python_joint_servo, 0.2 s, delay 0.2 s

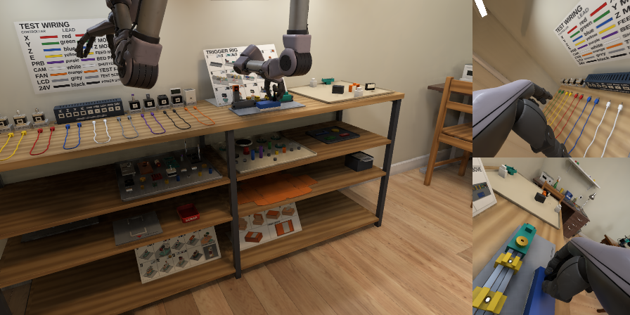R joints -7 -3 96 -37 -106 113, 302 -355 907, 0 0 -100, -48 -88 0, 12, tips 16 33 124, 21 59 125, 5 62 125, -12 41 61, -27 39 55. L joints 10 16 130 155 106 -143, 473 334 1141, 12 23 -97, -62 -74 -25, 96, tips 15 12 123, 26 -105 124, 5 -106 125, -16 -106 122, -40 -102 103. Torso joints 701. Base. Camera -772 635 1236, 75 -53 -39, -59 -80 -5
right.servo_j([-0.117, -0.057, 1.683, -0.643, -1.857, 1.973])
right.gripper.move(0.012)
right.move_thumb(0.016, 0.033, 0.124)
right.move_index(0.021, 0.059, 0.125)
right.move_middle(0.005, 0.062, 0.125)
right.move_ring(-0.012, 0.041, 0.061)
right.move_little(-0.027, 0.039, 0.055)
left.servo_j([0.179, 0.287, 2.273, 2.706, 1.852, -2.504])
left.gripper.move(0.096)
left.move_thumb(0.015, 0.012, 0.123)
left.move_index(0.026, -0.105, 0.124)
left.move_middle(0.005, -0.106, 0.125)
left.move_ring(-0.016, -0.106, 0.122)
left.move_little(-0.040, -0.102, 0.103)
torso.move(0.701)
base.move(0.000, 0.000, 0.000)

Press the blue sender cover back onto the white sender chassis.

right.servo_j([-0.318, -0.065, 1.858, -0.696, -1.438, 1.441])
right.gripper.move(0.017)
right.move_thumb(0.016, 0.030, 0.124)
right.move_index(0.022, 0.062, 0.125)
right.move_middle(0.005, 0.065, 0.125)
right.move_ring(-0.011, 0.041, 0.061)
left.servo_j([0.179, 0.286, 2.273, 2.705, 1.852, -2.505])
